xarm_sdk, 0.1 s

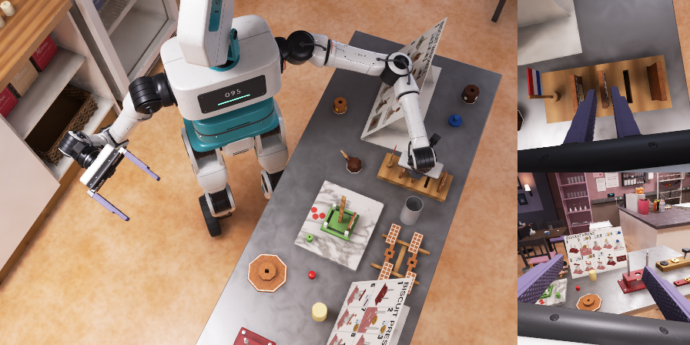R 350 -340 395, 82 56 -16, 51 -82 -27, 128. L 412 530 71, -26 23 -94, 70 72 -1, 24. Base. Camera 1089 -139 1725, -46 9 -88, 32 95 -7
right.set_servo_cartesian([349.7, -339.8, 395.3, -120.9, -72.0, -26.1])
right.set_gripper_position(850)
left.set_servo_cartesian([411.6, 530.0, 71.5, -179.4, -20.3, 135.7])
left.set_gripper_position(157)
base.move(0.0, 0.0, 0.0)

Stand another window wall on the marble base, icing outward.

right.set_servo_cartesian([349.5, -339.8, 395.4, -120.8, -72.0, -26.2])
left.set_servo_cartesian([411.3, 530.2, 64.9, -179.7, -19.9, 135.8])
left.set_gripper_position(147)
base.move(-0.1, 0.0, 0.0)
